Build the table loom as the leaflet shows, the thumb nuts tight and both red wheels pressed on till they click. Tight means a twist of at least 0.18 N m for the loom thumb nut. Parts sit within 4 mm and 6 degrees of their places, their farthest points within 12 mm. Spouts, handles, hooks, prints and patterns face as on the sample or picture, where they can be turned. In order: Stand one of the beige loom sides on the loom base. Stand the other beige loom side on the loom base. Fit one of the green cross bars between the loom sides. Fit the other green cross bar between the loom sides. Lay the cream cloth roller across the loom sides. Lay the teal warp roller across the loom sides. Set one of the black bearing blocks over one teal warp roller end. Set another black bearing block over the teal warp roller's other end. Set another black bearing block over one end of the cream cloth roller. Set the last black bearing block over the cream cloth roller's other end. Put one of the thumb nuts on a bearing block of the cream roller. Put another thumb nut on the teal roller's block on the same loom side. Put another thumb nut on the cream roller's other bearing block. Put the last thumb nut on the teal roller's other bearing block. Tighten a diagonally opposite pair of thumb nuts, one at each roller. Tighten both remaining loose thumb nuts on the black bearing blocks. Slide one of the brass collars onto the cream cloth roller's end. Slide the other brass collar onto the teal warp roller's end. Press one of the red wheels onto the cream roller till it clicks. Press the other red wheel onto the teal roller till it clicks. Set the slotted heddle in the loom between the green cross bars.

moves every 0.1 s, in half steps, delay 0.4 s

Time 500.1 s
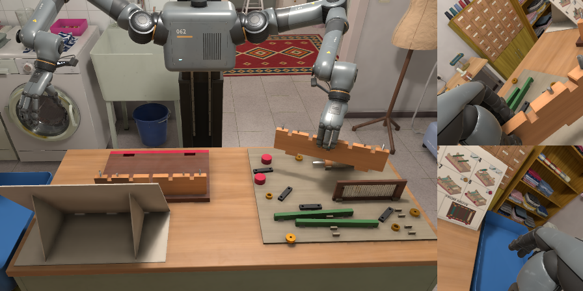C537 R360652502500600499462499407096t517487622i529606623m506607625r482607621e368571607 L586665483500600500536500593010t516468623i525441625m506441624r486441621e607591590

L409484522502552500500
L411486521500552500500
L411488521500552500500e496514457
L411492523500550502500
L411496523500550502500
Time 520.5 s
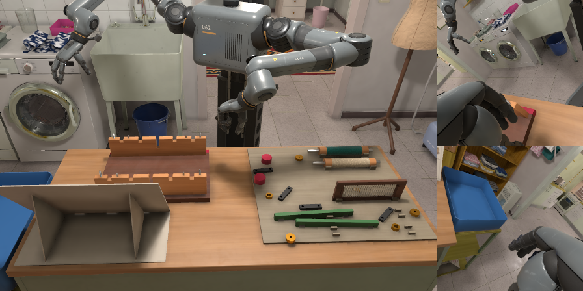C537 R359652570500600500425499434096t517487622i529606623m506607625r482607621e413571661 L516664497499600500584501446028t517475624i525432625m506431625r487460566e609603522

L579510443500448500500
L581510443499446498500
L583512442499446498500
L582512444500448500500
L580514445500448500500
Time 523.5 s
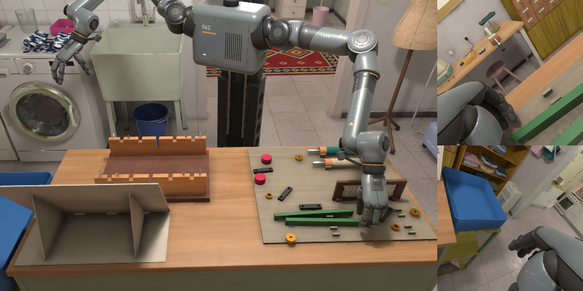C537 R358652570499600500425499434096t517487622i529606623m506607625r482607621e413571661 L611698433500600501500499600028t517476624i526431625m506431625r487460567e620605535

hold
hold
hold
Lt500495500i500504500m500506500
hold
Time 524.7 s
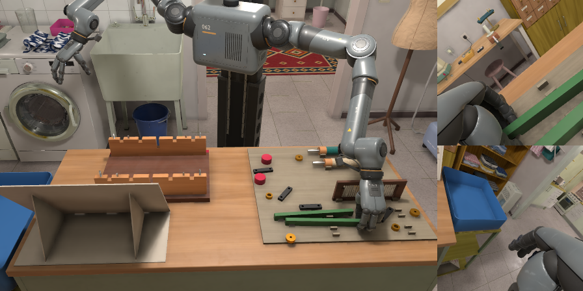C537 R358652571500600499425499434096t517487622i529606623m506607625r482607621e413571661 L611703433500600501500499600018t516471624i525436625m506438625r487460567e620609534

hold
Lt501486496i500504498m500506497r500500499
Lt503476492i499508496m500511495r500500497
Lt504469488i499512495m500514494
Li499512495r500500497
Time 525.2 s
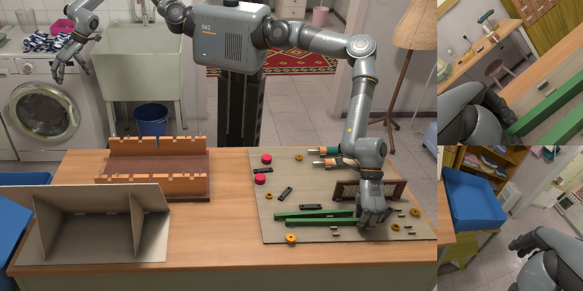C537 R358652571500600499425499434096t517487622i529606623m506607625r482607621e413571661 L611703433500600501500499600009t516469625i524442625m506443625r487460567e620609534

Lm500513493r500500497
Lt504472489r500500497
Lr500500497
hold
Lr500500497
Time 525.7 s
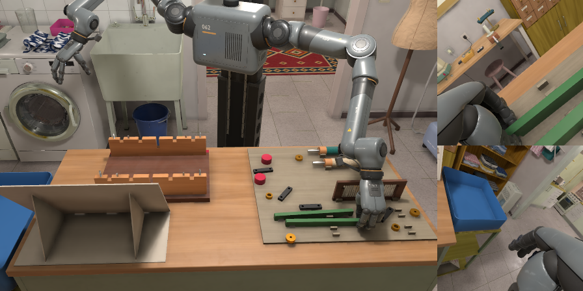C537 R358652571499600499425499434096t517487622i529606623m506607625r482607621e413571661 L611703433500600501500499600007t516467624i524443625m506444625r487460564e620609534

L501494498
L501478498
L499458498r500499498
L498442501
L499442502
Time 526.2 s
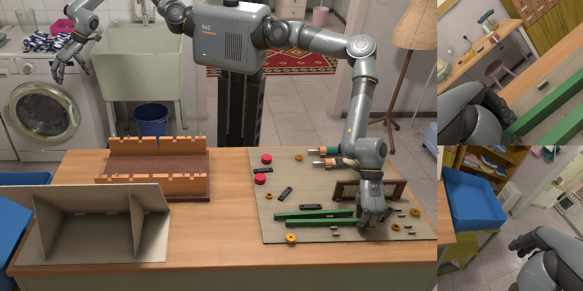C537 R358652571499600500425499434096t517487622i529606623m506607625r482607621e413571661 L611703433500600501500499600007t516467624i524443624m506444625r487460559e620609534

L499456502m500513494r500498499
L500476500
hold
L500498500
hold
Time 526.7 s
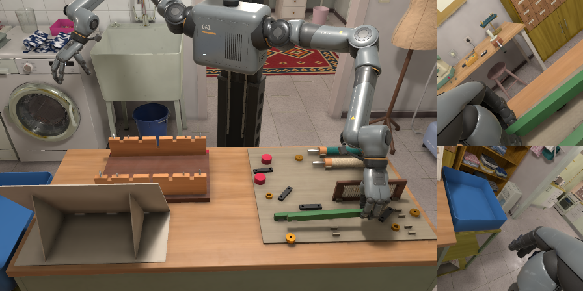C537 R358652571499600500425499434096t517487622i529606623m506607625r482607621e413571661 L611691433500600500500500600007t516467624i524443624m506444624r487459557e621602536

hold
hold
L500500500 B500500499
B500500489
B500500472
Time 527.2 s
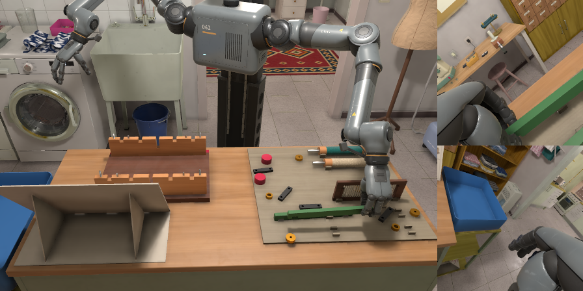C537 R359652570499600500425499434096t517487622i529606623m506607625r482607621e413571661 L611689433500600501500499600007t516466624i524443624m506444625r486457556e621600537

R499500502 L496498499 B500500453
R496502506 B500500443
R496502506 L494496500 B500500444
B500500454
B500500470
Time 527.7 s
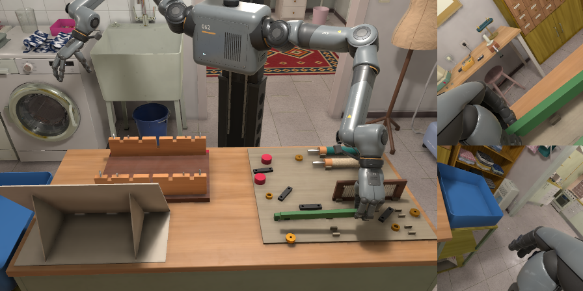C537 R357652578499600500422499438096t517487622i529606623m506607625r482607621e414571665 L602689428500600501505499600007t516466624i524443624m506444625r486457556e618600533

R504498495 L507502501501500502500 B500500489
L509502500
hold
hold
hold
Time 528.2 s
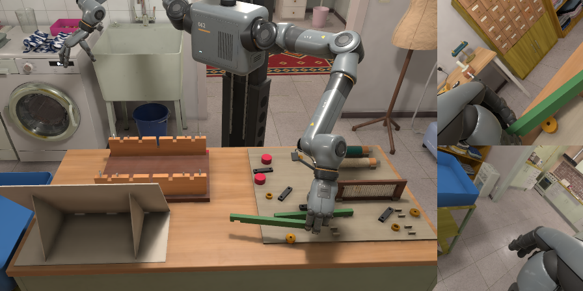C537 R352652607500600499412499452096t517487622i529606623m506607625r482607621e425571683 L567689417501600501522499598007t516466624i524443624m506444625r486457556e601601516

hold
R500500500
hold
hold
hold
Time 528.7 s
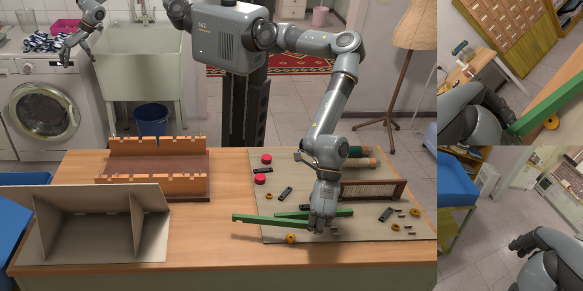C537 R352652606499600500412499452096t517487622i529606623m506607625r482607621e425571683 L569689417500600501521499598007t516466624i524443624m506444625r486457556e601601516

L490480506500504500500
L474460515500510500500
L445450528500520500500
L420452542500528500500
L404456549501534502500
L398466552501538502500
L396472551500538500500
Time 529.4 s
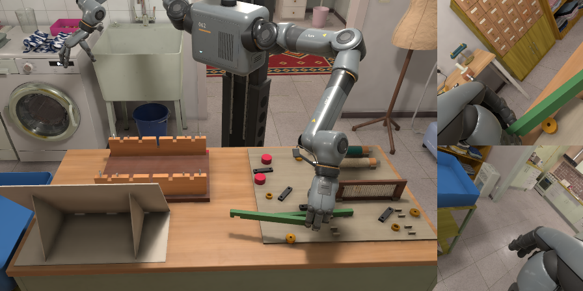C537 R352652606499600500412499452096t517487622i529606623m506607625r482607621e425571683 L567685418500600501525499597007t516466624i524443625m506444625r486457556e602598517

L396476551500538500500
L395480554501538502500
L393482555504538503500
L383486560504540503500
L383486558501540502500i499514494m500512494
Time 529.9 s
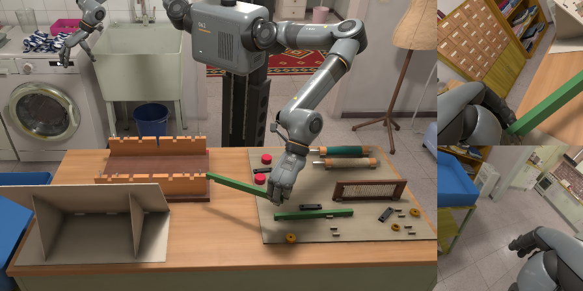C537 R352652606499600500412499452096t517487622i529606623m506607625r482607621e425571683 L541674431501600500554500584007t516466624i524443625m506444625r486457556e602592519

L383492560501540502500
L388492557501540502500e464532463
L395496554501540502500e458536461
L396500551501538502500e451540461
R501500497 L397508553500538500500
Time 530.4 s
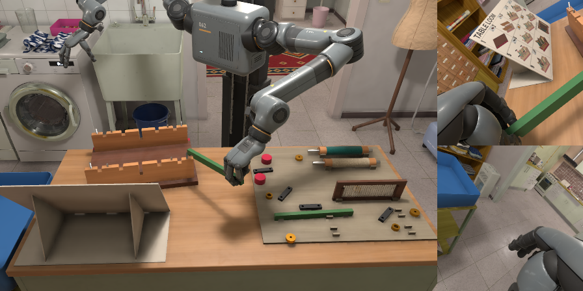C537 R353652605499600500412499452096t517487622i529606623m506607625r482607621e425571683 L513670445501600501580499559007t515466624i524443625m506444625r486457556e599598514

L397510553500538500500
L405518548501534502500
L418528541501530502500
L445532528500520500500
L472530516500510500500
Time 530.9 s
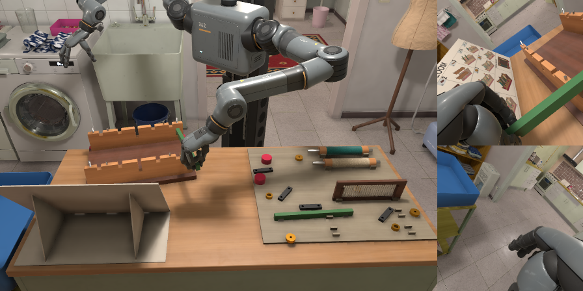C537 R353652606499600500412499452096t517487622i529606623m506607625r482607621e425571683 L482669460501600500597499525007t516466624i524443624m506444625r486457556e585609503

L491518505
hold
hold
L500500500
R499500503 L498496501
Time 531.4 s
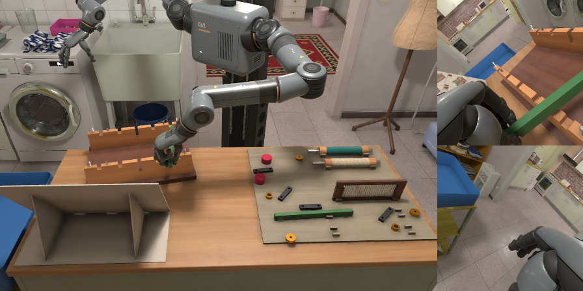C537 R352652606499600500412499452096t517487622i529606623m506607625r482607621e425571683 L464677470501600500600499502007t516466624i524443624m506444625r486457556e571618497

L498478501
L500458500
L511454499
L523464496
L551486492500502500500
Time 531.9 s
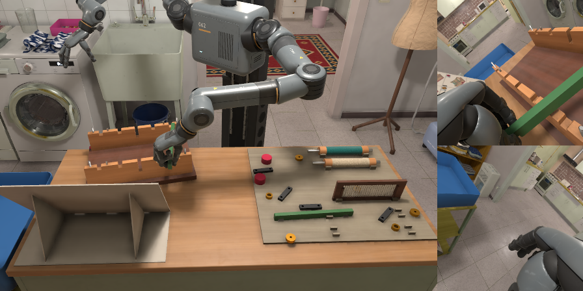C537 R352652606499600500412499452096t517487622i529606623m506607625r482607621e425571683 L464677470501600501600499502007t516466624i524443624m506444625r486457556e571619498

R502500499 L579510486
L598530482503502501500e564472529
L607542482
L604550481t506472488
L596556483502502499500
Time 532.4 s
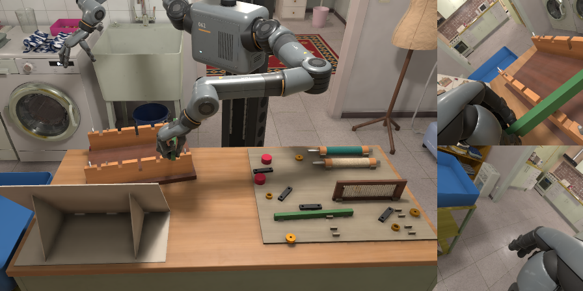C537 R352652606500600500412499452096t517487622i529606623m506607625r482607621e425571683 L469668469500600500600500501007t516466624i524443624m506444625r486457556e576614499

L593562483
L590568485
L577572487502502499500
L562572488
L537560493
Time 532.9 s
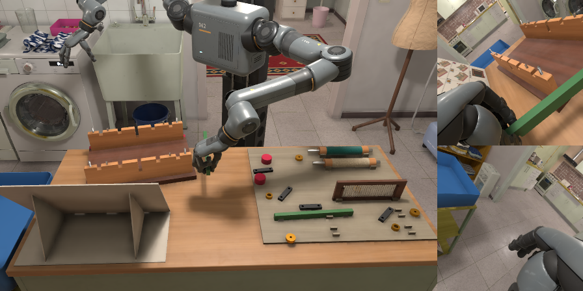C537 R353652606499600500412499452096t517487622i529606623m506607625r482607621e425572683 L497680464500600501600500500007t517466624i524442624m506444625r486457556e592608508

L517542497
L504522500
hold
hold
Lt504473489i499515494
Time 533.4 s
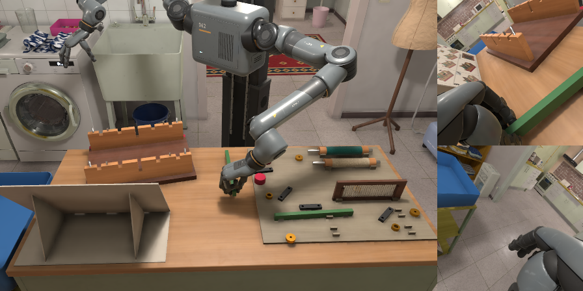C537 R353652606499600500412499452096t517487622i529606623m506607625r482607621e425572683 L516699461500600502600500499007t517466624i524442625m506444625r486457556e597611511

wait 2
L500500500
R499500498 L500504500
L501508502
L501512502
R501500502 L500512500
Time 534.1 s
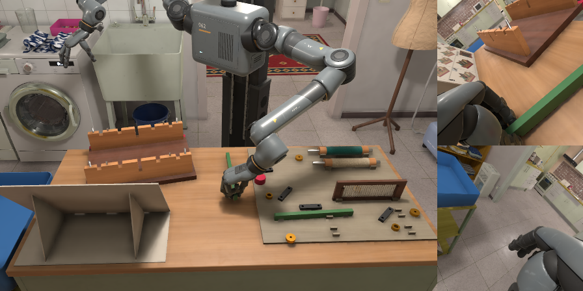C537 R352652606499600500412499452096t517487622i529606623m506607625r482607621e425572683 L516702461501600502600499499007t517466624i524442625m506444625r486457556e596612511

L500510500
L500506500
L500506500
hold
L500500500
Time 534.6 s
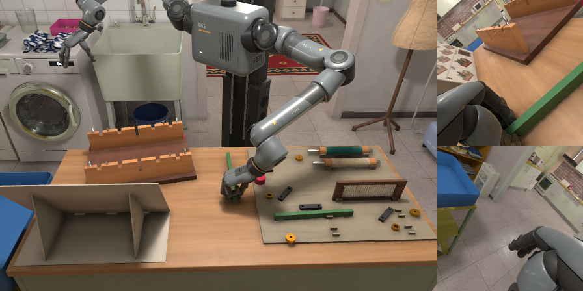C537 R352652606499600500412499452096t517487622i529606623m506607625r482607621e425572683 L516704461501600502600499499007t517466624i524442625m506444625r486457556e596614511

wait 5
Lt503478492i499512495m500510495
Lt501491498i500505499m500504499
Lt500501500i500499500m500499500
Lt500501500
L502500499t500501500i500498500m500498500
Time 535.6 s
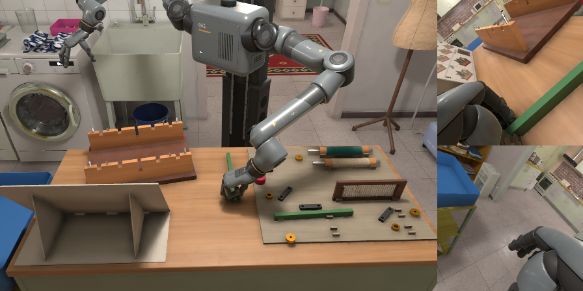C537 R352652606499600500412499452096t517487622i529606623m506607625r482607621e425572683 L516705461501600502600499499007t517466624i524442624m506444625r486457556e596615511

Lt500501500i500498500m500498500
Lt500504500i501495500m500494500r500500501
Lt500510499i501490500m500489499r500501505
Lt501512499i501490500m500488500
Lt500507499m500492500r500501505
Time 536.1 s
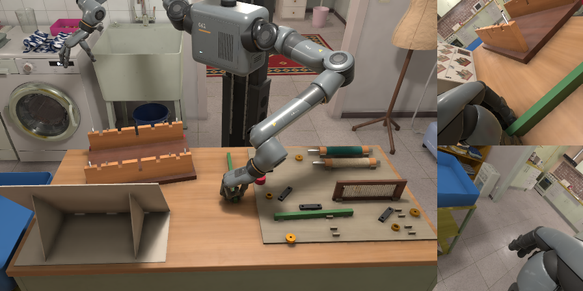C537 R352652606499600500412499452096t517487622i529606623m506607625r482607621e425572683 L516705461501600502600499499011t516469624i525440625m506442625r486457556e596614511

Lt500502500r500501505
Lt500499500r500501505
Lr500501504
L500498500t500499500
hold
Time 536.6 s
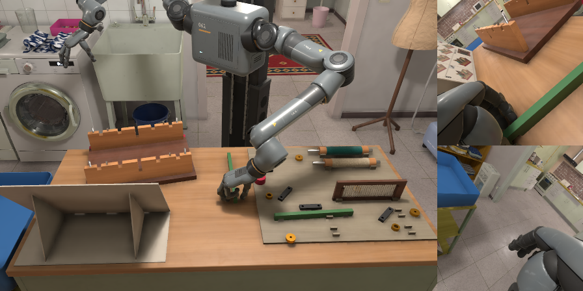C537 R352652606499600500412499452096t517487622i529606623m506607625r482607621e425572683 L516705461501600502600499499034t517479623i526429625m506429625r487458562e596614511

L500496500
L500492500
L499474503
L496454505500504500500
L480434513500518500500
L463420525500532500500
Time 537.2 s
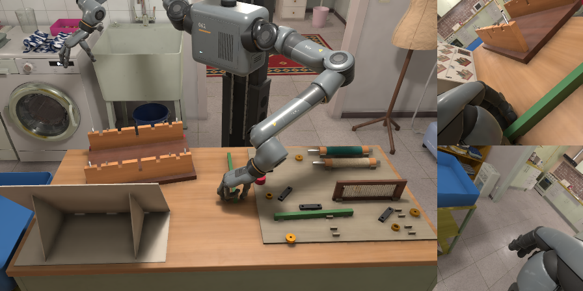C537 R352652606499600500412499452096t517487622i529606623m506607625r482607621e425572683 L516704461501600502600499499033t517478623i526429625m506429625r487460567e596614511

L451424532500542500500
L444434536500548500500
L442446536501550502500
L443452538501550502500
L443458538500550500500e448518467
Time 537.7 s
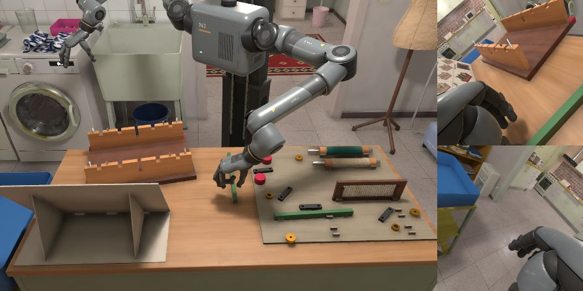C537 R352652606499600500412499452096t517487622i529606623m506607625r482607621e425572683 L512690464501600502599500486033t517478623i526429625m506429625r487460567e596609511

L443464538500550500500
L442468536500550500500
L442474536500550500500
L443482538500550500500
L445488537500550500500
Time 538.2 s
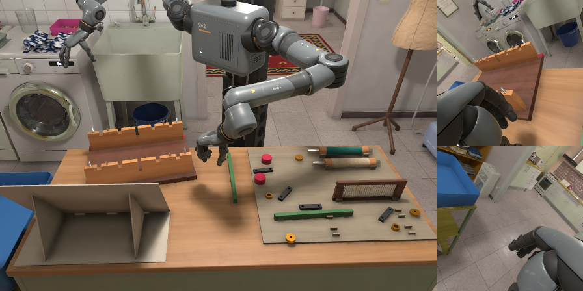C537 R352652606499600500412499452096t517487622i529606623m506607625r482607621e425572683 L497675474501600501582500442033t517478623i526429625m506429625r487460567e587613504

L449498533500546500500
L455512530500538500500
L470524521500526500500
L483530511500514500500
L495522503
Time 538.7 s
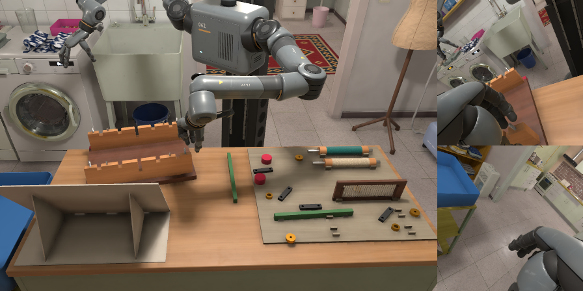C537 R352652606499600500412499452096t517487622i529606623m506607625r482607621e425571683 L481669484501600501545500411033t517478623i526429625m506429625r487460567e568619497

L501508502e499496498
hold
hold
L502516503499502503500
L505532504
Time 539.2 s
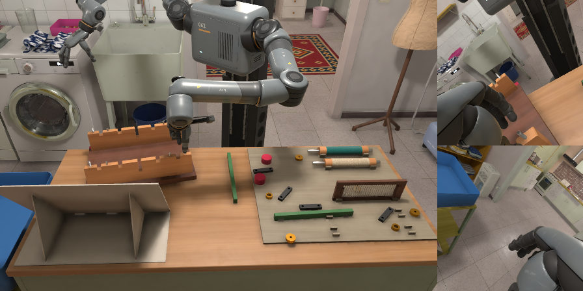C537 R352652606499600500412499452096t517487622i529606623m506607625r482607621e425571683 L474674489501600501524500403033t517478623i526429625m506429625r487460567e557624495

L505540502
L502542499
L500538500
L498530501
L500518500
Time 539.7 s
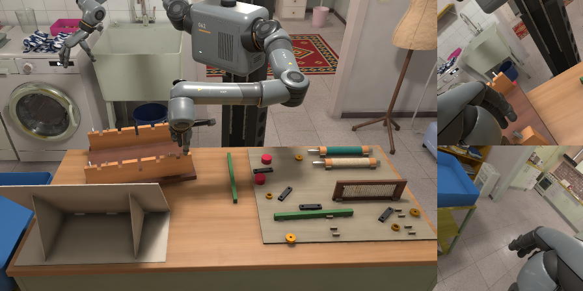C537 R352652606499600500412499452096t517487622i529606623m506607625r482607621e425572683 L474678489500600500524500403033t517478623i526429625m506429625r487460567e558624495

hold
hold
hold
Lt500495500i500505500m500506500
hold
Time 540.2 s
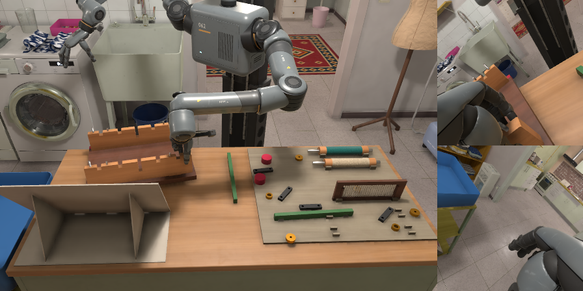C537 R352652606499600500412499452096t517487622i529606623m506607625r482607621e425572683 L474687489500600500524500403033t517478623i526429625m506429625r487460567e557628496

Li499505500m500506500
Lt500496500i499506500m500506500
Lt500497500m500506500
Lt500496500i499506500m500506500
Lt500496500i499506500m500501499
Lt500496500i499506500
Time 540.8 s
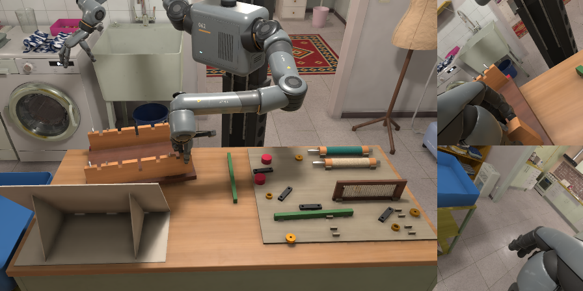C537 R352652606499600500412499452096t517487622i529606623m506607625r482607621e425572683 L474687489500600500524500403024t517474623i525433625m506434625r487460567e557628496

Lt500494499i500504499m500505498
Lt502479493i499511496m500512496r500500498
Lt504466485i499517492m500518492r500500497
Lt505462481i498520491m500519490
Lt506462481i498521491m500520490r500500497
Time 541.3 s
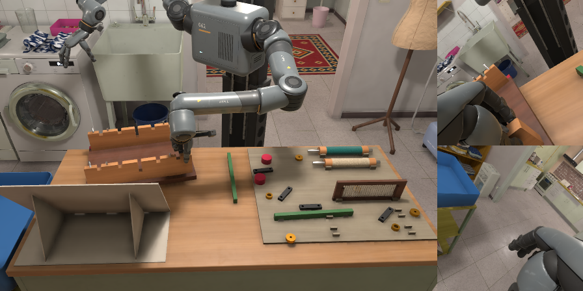C537 R352652606499600500412499452096t517487622i529606623m506607625r482607621e425572683 L474687489500600500524500403014t517470624i525440626m506439625r487460567e557628496

Lr500500497
hold
Lr500500497
hold
L504500495
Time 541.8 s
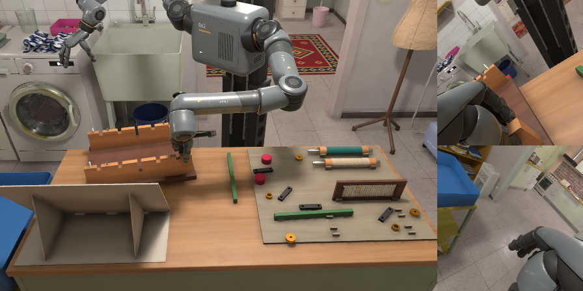C537 R352652606499600500412499452096t517487622i529606623m506607625r482607621e425572683 L474687489500600500524500403010t516468623i525441625m506441624r487460563e557628496

L512500484500502500500m500520489r500499497
L519500476499506498500
L526500472499506498500
L531500469497506499500
L533500468497506499500m500519490r500498499
R503498496 L530500467499506498500
